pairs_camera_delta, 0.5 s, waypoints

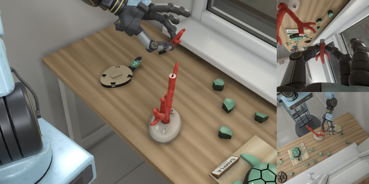R 97 -160 1111, 81 48 32, 35 -85 40, 12, tips 0 -20 175, 30 95 177, 0 15 177, -30 94 176. Base. Camera 945, 1 -71 -71

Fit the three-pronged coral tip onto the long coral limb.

position x=-9 y=+44 z=-29 rotation rx=-16.1 ry=+10.1 rz=-9.8 grip=-12 thumb thumb_x=+0 thumb_y=+28 thumb_z=-14 index index_x=+0 index_y=-1 index_z=+0 middle middle_x=+0 middle_y=-42 middle_z=-26 ring ring_x=+0 ring_y=+0 ring_z=+0 | base forward=+0 left=+0 turn_left=+0.0
